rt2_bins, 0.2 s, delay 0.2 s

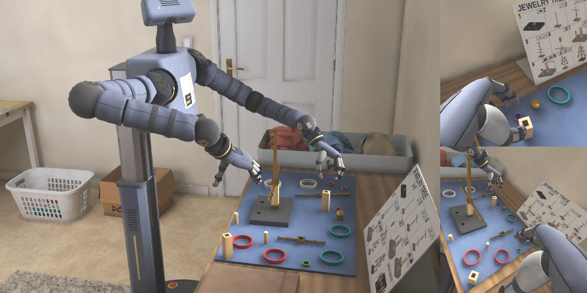R 371 -376 313, -17 24 -96, 82 57 0, 96, tips 15 -12 123, 21 106 124, 4 106 125, -13 107 122, -28 104 102. L 624 66 144, -5 -48 -88, -100 10 0, 40, tips 15 -20 124, 24 -74 126, 6 -75 126, -10 -40 66, -22 -39 59. Base. Camera 655 -1616 892, -24 91 -35, 97 24 -4

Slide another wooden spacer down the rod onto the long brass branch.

0 128 128 128 128 128 128 0 128 128 128 128 128 128 128 128 128 128 128 128 128 128 128 124 128 113 127 127 126 149 128 128 128 128 128 128 128 128 128 128 128 128 128 128 128 128 128 128
